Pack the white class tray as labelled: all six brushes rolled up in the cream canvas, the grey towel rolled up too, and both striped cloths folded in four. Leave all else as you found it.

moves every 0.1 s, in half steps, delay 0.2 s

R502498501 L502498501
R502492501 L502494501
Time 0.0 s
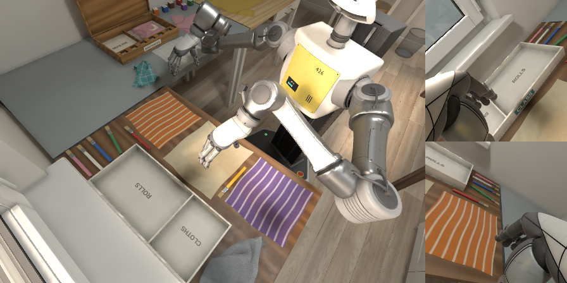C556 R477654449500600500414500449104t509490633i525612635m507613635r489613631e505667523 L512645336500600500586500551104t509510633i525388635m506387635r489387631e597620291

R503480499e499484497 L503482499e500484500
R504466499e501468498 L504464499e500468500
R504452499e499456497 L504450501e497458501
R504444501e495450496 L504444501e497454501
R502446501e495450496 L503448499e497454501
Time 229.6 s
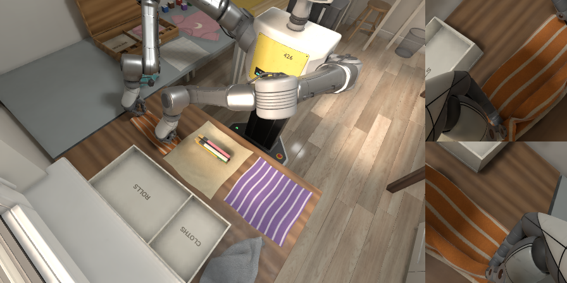C556 R428690414524593529441538429000t518545633i518558635m507548568r488547560e452576482 L466690379531593522576462554000t518456633i518441634m507452568r489454560e545595348

Rt501518493 Lt502483493
Rt501518492 Lt502483493
Rt501516493i503482492 Lt501485494i502515494r500500501
Rt500507497i501491496m500500502r501498504 Lt500493497i501507497m500500503r500501504
Rt499496500i500503500m500499508r501497508 Lt499504500i500497500m500503507r500501506
Rt499491501i499508501m500499511r500499507 Lt498508501i499493501m500501511r500503508
Rt499491501i499508501r500499506 Lt499509502i499493502r500502507
Rt499494501m500499504r500499504 Lm500499504r500501505
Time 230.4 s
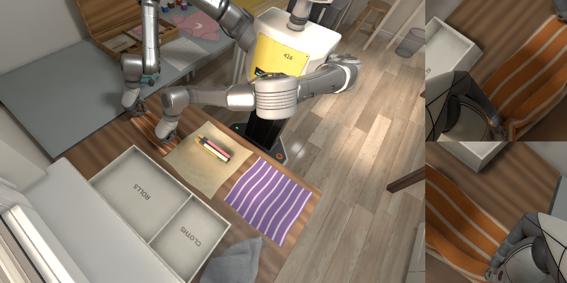C556 R428690414524593529441538429000t517541633i518561635m507547576r489544567e452576482 L466690379531593522576462554000t517459633i518438634m507454575r489456567e545595348

Rt500498500i500502500m500500502 Lt500502500i500499500m500500502
hold
Ri499501500
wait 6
R502500501491500508500 L504498501493504510500
R504502501482500515500 L506500502488510519500e506480500
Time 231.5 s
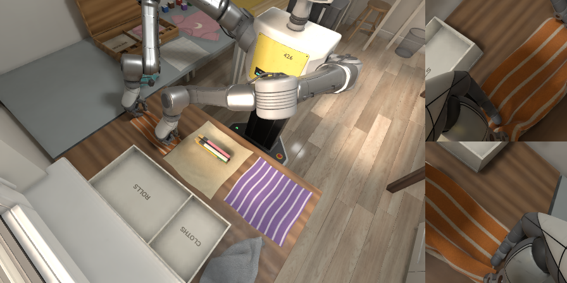C556 R428690414524593529441538429005t516535634i517565635m507547581r489543571e452575482 L466690379531593522576462554005t516465634i517435635m507453580r489457571e545595348

R507502504479500519500i499502501 L507502504486512523500
R507502504477500518500 L505502504486512525500
R506504502477500518500e485544560 L506504502486512525500
R504504501477502518500e491530541 L506506500488512524500
R506506502477500518500 L508506501488510524500i499499501
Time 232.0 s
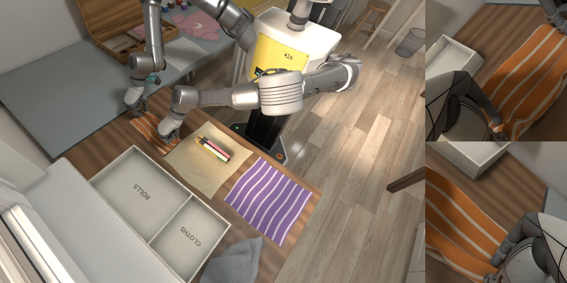C556 R428691414510599514437517424005t516535634i517565635m507547581r489543571e450582496 L465691380514599508585484549005t516465634i517435635m507453580r489457571e547591346

R506506502479500514500 L508504501488510524500
R505506504485500508500i499504500 L504504501493506515500
R504504501 L503504499t501494499i501505498m500500498r500500499
Rt500500501 Lt501490498i502510497m500500496r500500497
L501504498500500500500t500492499i501507498
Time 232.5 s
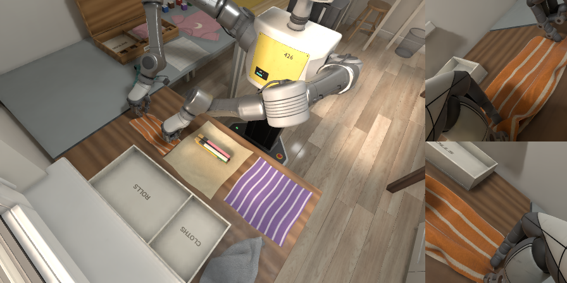C556 R428691414497600498436496423005t516536634i517566635m507547581r489543571e450584501 L466691380497600498590504543004t516464634i517435636m507453580r489457571e550595342

Lt500497499i500502499m500500496r500500497
Ri500499500 Lt500499500i499500500m500500497r500500497
Rt500497500i500501500 Lt500501500i500499500
R501506498i500501500e499500485 Lt499502501i499498501r500500499
R499506497t499497500i500501500 L499502497t499504501i499495501m500500502r500500503
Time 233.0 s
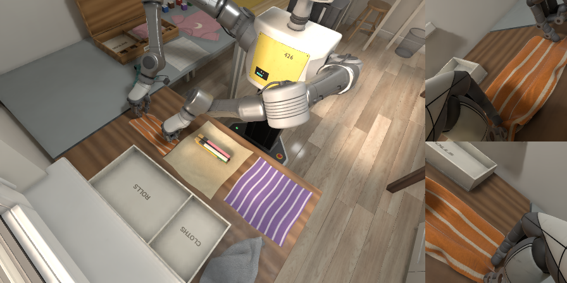C556 R428691413498600498436497423005t516536634i517567635m507547581r489543571e450584501 L466692380497600499590504543000t517459633i518441634m507453574r489456566e550596342

R499504497t499495500i500502500 Lt499508501i499492501m500499504r500500505
R499504497 L499504497t499506501i499495501
R499504497500500500500t499494500i500504500 L499504497t498509502i499495501m499500502
R499504497t499495501i499503500 L501502498501500498500t498509502m499500502
R499504497t499493501i499505500 L501504498t498511501i499495500
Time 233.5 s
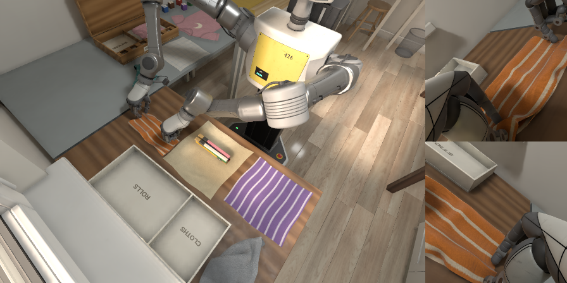C556 R428691412498600498437497423011t515531634i517569635m507547581r489543571e450582499 L465691379497600499590504543003t516462633i517434635m507452578r489456571e550596342

R499504497t499494501i499505500 L501504498t499508501i500499500m500500501
Rt499493501 L501504498t498510501i500497500m500501501
R498504499t499493501 L501504498t498509501
R499504497502500501500t498492500i500503500 L501504498t498510501i499497500
Ri501502500 L501504498i500498500
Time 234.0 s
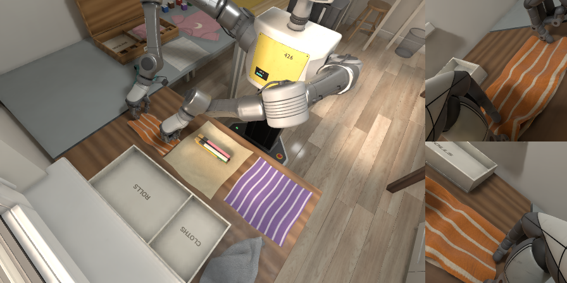C556 R427691411499600498437497423018t515526634i516575635m507547581r489543571e450582498 L464691379497600499590503542013t515470634i517430635m506453581r489456571e549596342

R499504497t498491500i500503500 L501504498t499509501i500497500
Ri500503501 L501504498
hold
R501504503i500503501 Lt499505501
Rt499495501i500503500 Lt500503500i500501500
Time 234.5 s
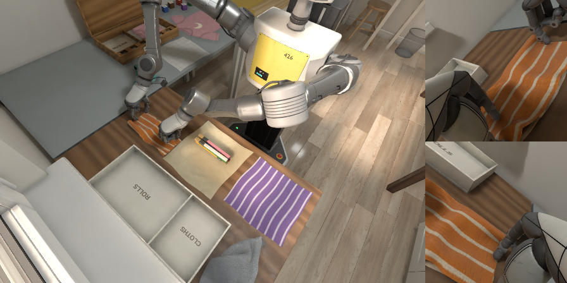C556 R426691411498600499437498423025t514521634i517578636m507547581r489543571e450582496 L464691379497600499590503542020t514476634i517426635m506453581r489456571e549595342

L503506499t500494499i500505499m500500499r500500499
Rt499496501 Lt501489498i501509498m500500496r500500497
Ri499502500 Lt501486497i501510497
Rt500501500i500497500m500500499 Lt501490498i501507498m500500496r500500497
Rt500507499i500492499m500500497r500501498 Lt500497500i500501500m500500497r500500497
Rt501509498i501490498m500500496r500500497 Lt499502501i499497501m500500497r500500497
Rt501508499i501493499r500500497 Lt499503501m500500497r500499497
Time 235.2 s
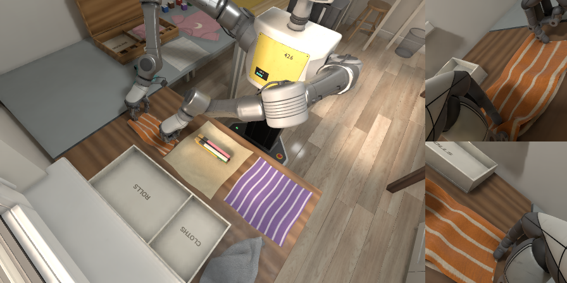C556 R426691411499600499437498423025t514522634i516578635m507547580r489543571e450582496 L464692379498600499591503542002t516464632i518437633m507453576r489456567e549596342

Rt500504500i500499500m500500497r500500497 Lt499504501i499497501m500499497
Rt500500501i500502501m500500497r500500497 Lm500499500r500499500
Rm500500497r500501498 Lt499504501i500498501m500500502r500500502
Rm500500499 Lt499504502m500501503r500500503
Ri499501500m500500501r500500501 Li499498501m500501503r500501503
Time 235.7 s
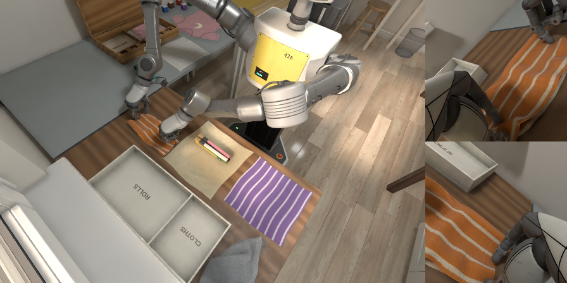C556 R426691411499600499437498423015t515528633i517571635m507547574r489544566e450582496 L464692379497600499591503542006t516464632i517433634m507452573r489455564e549596342

Rm500500502r500500502 Lt499504501m500500503
R502498501500502500500m499500502 L503498499501500498500i499500500m500500503r500501502
R500490500501502498500i500502500m499500502r500500503 L504490499i500501500
R502482501501500498500t499496500i500506500m500500502r500499504 L504482499e501486504
R504474501503500499500t500498500i500503500m500500502 L504476499i500499500m500500502r500500502e502478507
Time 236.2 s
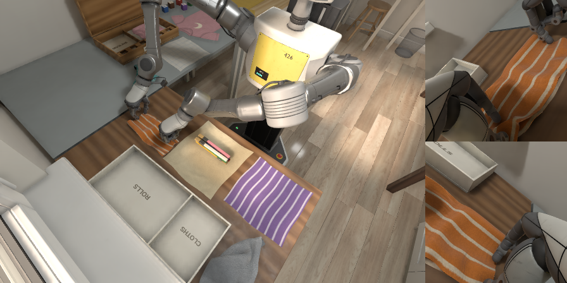C556 R426691411499600499436499423016t515528634i516572635m507547575r489544567e450581496 L464691379498600499591502542009t516467633i516431635m507453577r489457568e549595342

R503472503t499496500i499504500m500500502 L502472501500500500500t500504500i500495500r500500502
R503470505500498500500t500498500i500501500m500500502 L502472501500504500500t500503500m500499502r500500502
R501468509t499495500i500504500m500500502 L499472502500510500500t500503500i500496500
R500468513500496500500t500499500i500501500m500500502 L496472505500516500500
R501464517502494501500t500496500i500504500 L494470504500522500500t499504500i499496500
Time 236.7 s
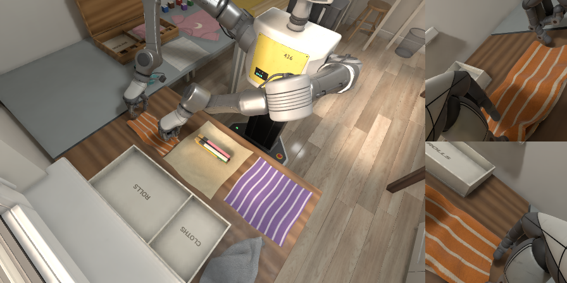C556 R426685412500600500437500422023t514523634i516578635m507547579r489543571e454575498 L464685379498600499591502540015t515471634i517427635m507453580r489457571e551589343

R500462521502494501500t500499500i500501500 L494470504500526500500
R499460523500492500500t500497500i500504500 L494468506502530501500t499504500i499496500
R498458525500492500500 L491466508502534501500t499506500i500494500e510474503
R500468521500494500500 L492474506500526500500t499507500i500493500
R501484511t500499500 L497486501
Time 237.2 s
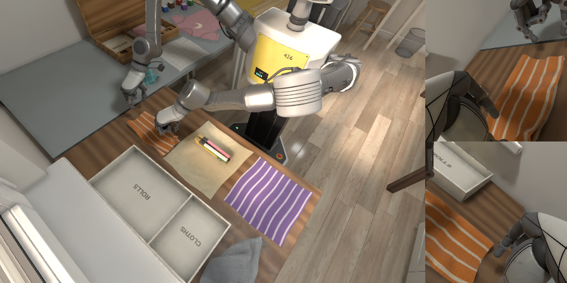C556 R426675417500600500442500419029t513520634i516583635m507547580r489543571e459568504 L461677380498600500598502518022t514476634i516422635m507453580r489457571e554583342

Li500498500
hold
hold
hold
hold
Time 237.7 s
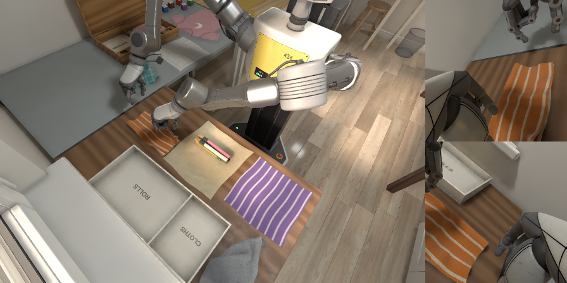C556 R425673419501600500443500418031t513518634i516584635m507547580r489543571e461566505 L460675381499600500600501510032t513482634i516416635m507453580r489457571e555581343

L505500504
hold
hold
hold
R501494503499500502500
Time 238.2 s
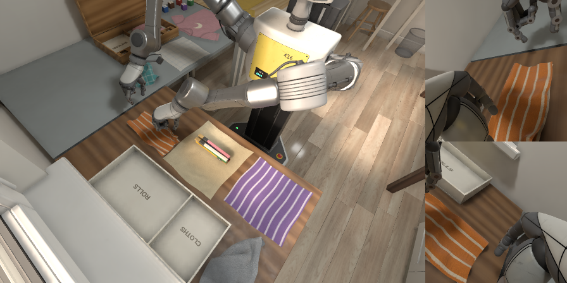C556 R425672419501600500443500418031t513518634i516584635m507547580r489543571e461566505 L461675381499600500600501510032t513482634i516416635m507453580r489457571e555582343

R491486503498502506500
R474472508495504509500e500510527
R459458516493506515500e498524552
R450450526493510517500e496540570
R448450536493512517500e496556583
R454458544496510513500e496574585
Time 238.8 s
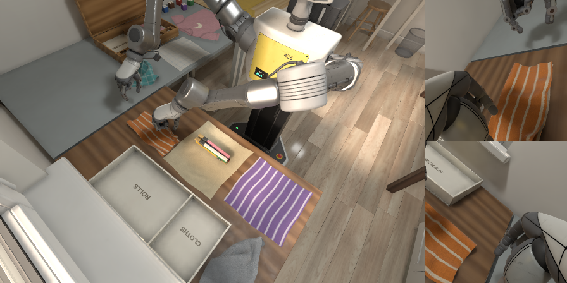C556 R418666421492600496440492420031t513518634i516584635m507547580r489543571e461571516 L461675381499600500600501510032t513482634i516416635m507453580r489457571e555582343

R468472546502506507500e493590580
R488488542506500500500e491602568
R509504532508492494500e487606553 L503498499
R527514519508484488500e487602534
R542520507509478486500e486596517
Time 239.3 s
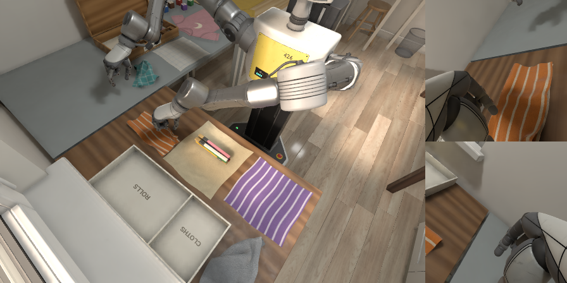C556 R408659431487599496437489423031t513518634i516584635m507547580r489543571e459597537 L461675381498600500600502510032t513482634i516416635m507453580r489457571e555582343

R547520496506474487500e487588508
R545514489504474489500e485572493
R537508491502478492500e489554490
R523502495502486494500e493530496
hold
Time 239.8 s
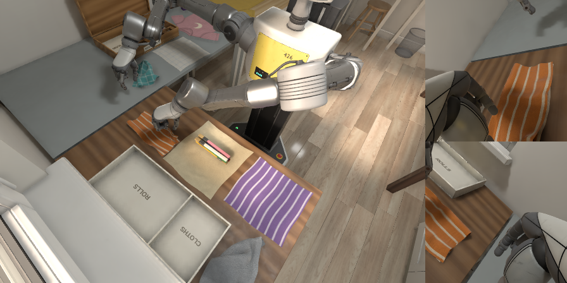C556 R419665431499600500455499411031t513518634i516584635m507547580r489543571e456619539 L461675381499600500600501510032t513482634i516416635m507453580r489457571e555582343

hold
hold
hold
R504498499
Lt499504501i501495501m499500506r500500502
Lt498512502i504488502m498495525r500501517
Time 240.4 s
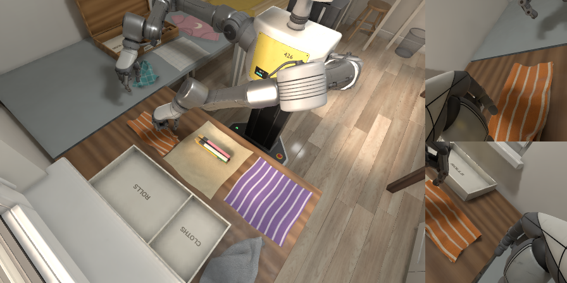C556 R421665431500600500458500409031t513518634i516584635m507547580r489543571e455620539 L461675381499600500600501510032t513482634i516416635m507453580r489457571e554582343

Lt497520501i505478501m498469547r499485544
Lt497522498i505481499m501444545r498453555
Lt498515497i503488497m504443526r499438539
Lt499508498i503494498m500470506r501448513
Lm500486500r501476501
